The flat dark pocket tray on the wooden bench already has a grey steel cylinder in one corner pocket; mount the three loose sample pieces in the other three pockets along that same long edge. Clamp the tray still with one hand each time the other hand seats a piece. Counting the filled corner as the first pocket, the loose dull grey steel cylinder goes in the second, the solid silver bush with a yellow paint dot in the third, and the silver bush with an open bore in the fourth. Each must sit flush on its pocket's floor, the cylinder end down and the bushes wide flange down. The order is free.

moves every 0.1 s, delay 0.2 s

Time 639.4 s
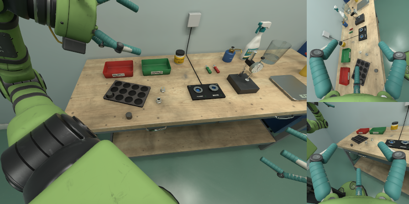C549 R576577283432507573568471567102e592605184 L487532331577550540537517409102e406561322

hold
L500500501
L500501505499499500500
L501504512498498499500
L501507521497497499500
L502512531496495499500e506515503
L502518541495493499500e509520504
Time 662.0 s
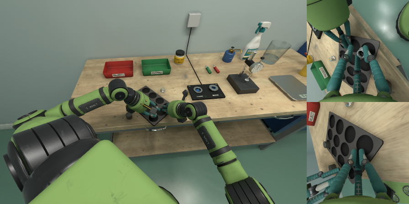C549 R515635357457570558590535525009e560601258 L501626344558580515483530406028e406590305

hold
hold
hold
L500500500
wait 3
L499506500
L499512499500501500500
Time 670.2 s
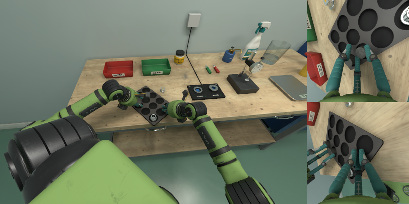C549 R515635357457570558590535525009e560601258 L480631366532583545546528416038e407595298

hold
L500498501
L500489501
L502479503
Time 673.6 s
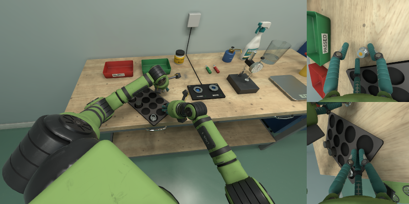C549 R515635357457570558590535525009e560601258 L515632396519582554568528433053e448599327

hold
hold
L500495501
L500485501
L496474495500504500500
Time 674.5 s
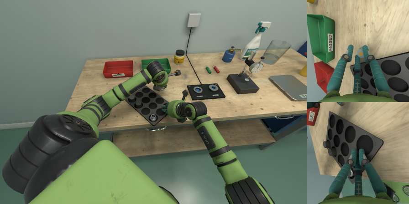C549 R515635357457570558590535525009e560601258 L514624394522582553565529430028e445597328

L465495441499525500500
L465499439499525500500e428468470
L467501439499525501500e439480461
L470504443500524501500e453494454
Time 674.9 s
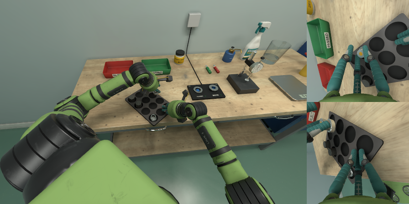C549 R515635357457570558590535525008e560601258 L503620378534582547547529416028e426592323

L473510450500522501500e463502451
L477515461500518501500
L483518475500513500500
L490516486500509500500
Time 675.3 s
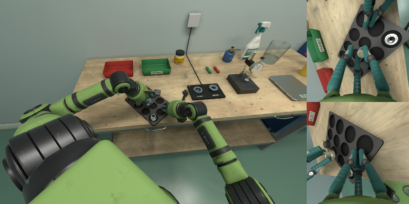C549 R515635357457570558590535525008e560601258 L494622360544582537524529407028e409588310

L495511494
hold
hold
hold
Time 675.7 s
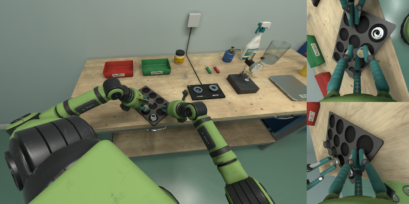C549 R515635357457570558590535525008e560601258 L491626355548582532515529405028e404589302

hold
L500507501
L500513501499501500500
L500516501
L500514501
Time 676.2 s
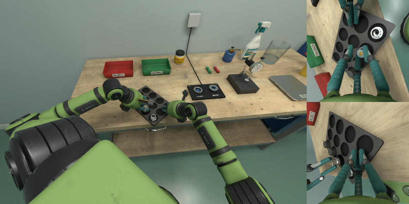C549 R515635357457570558590535525008e560601258 L491627355548582532515529405028e404589301

L499510500
hold
hold
hold
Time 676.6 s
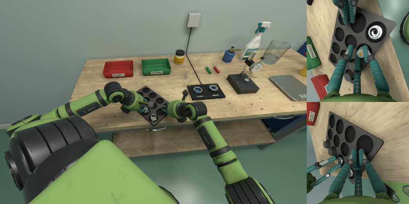C549 R515635357457570558590535525008e560601257 L491631355548582531514528405028e404590300

L500502501500500501514
hold
hold
hold
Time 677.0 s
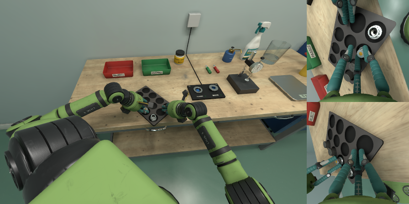C549 R515635357457570558590535525008e560601258 L491632355548582531514528405031e404591300

L500499501
L500490501
L501481503
L505474513499498501500
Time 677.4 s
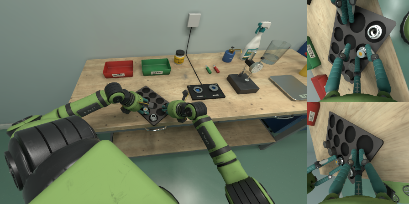C549 R515635357457570558590535525008e560601258 L491631355547582532513529405042e404591300

L510473526497496503500
R501504500 L515478539496494504500e517474551
R501501500 L516486547495493505500e524475553
R501500500498501500514 L516494553495492506540e533487548
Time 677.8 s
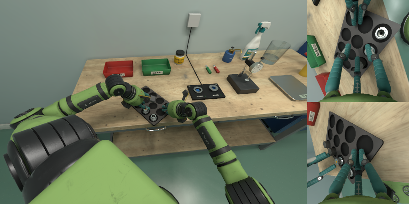C549 R515635357457570558590535525008e561601258 L494623361545584531516527405042e407586310

R501500499498501500510 L517500557495492506540e544504541
R501495499 L518506554496492506540
R500488499 L518514546496493505540
R502477497500501500500 L514519534497495504500
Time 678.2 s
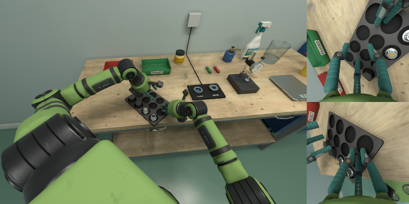C549 R516635356458571557590535524018e561600258 L498622375537588530522523405063e415583321

R505465493 L509521521498496504500
R511459485 L505518511
R516456477
R520459472
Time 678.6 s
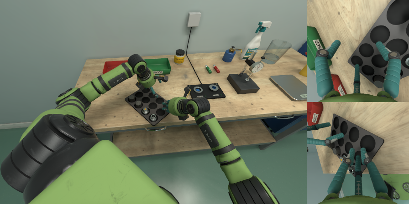C549 R517626354458571557591535523019e564599257 L502628386531591529526521406093e429588328

R521464471 L501502500500500500500
R519471474
R515478479
R511485485
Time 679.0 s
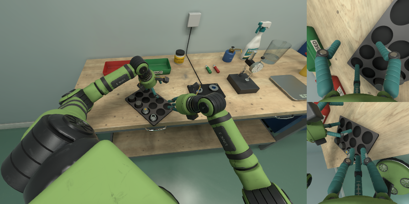C549 R522615347458571557591535523019e570599255 L502629386530591529527521406093e430589328

hold
R503496496
hold
hold
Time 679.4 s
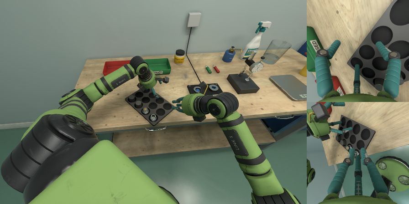C549 R526610342458571557591535523019e575599252 L502629386530591529527521406093e430589328

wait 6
L500506499
L500512499500499500500
L500516499
L500515500
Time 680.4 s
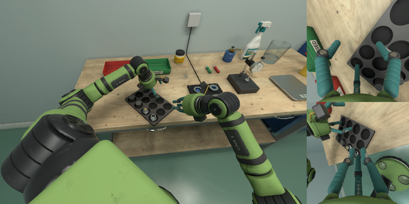C549 R526610342458571557591535523019e575599252 L502629386531591529527521406093e430589328

hold
L500506500
hold
hold
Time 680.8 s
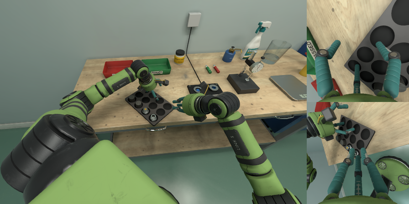C549 R526610342458571557591535523019e575599252 L502634386530591529527521406093e430590327

hold
hold
L500500500500500500481
hold
hold
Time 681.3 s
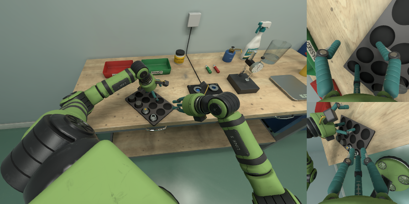C549 R526610342458571557591535523019e575599252 L502635386530591529527521406093e430590327

hold
L497501501500499500500
L492501504500497500500
L483501509500494500490
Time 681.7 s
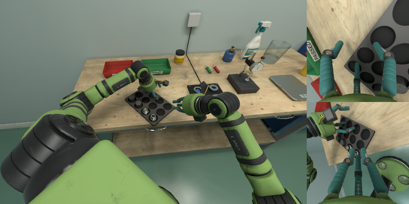C549 R526610342458571557591535523019e575599252 L502634386530591529527521406081e430590327

L473501515500491500500
L463501522500488500500
L454501527500485500500
L446501530500482500500e483490495
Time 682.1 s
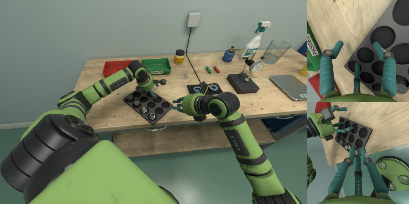C549 R526610342458571557591535523019e575599252 L498634389529591531533521408081e428590327

L440502533500480500500
L438502533500479500500
L439502531500479500500
L444502528500481500500
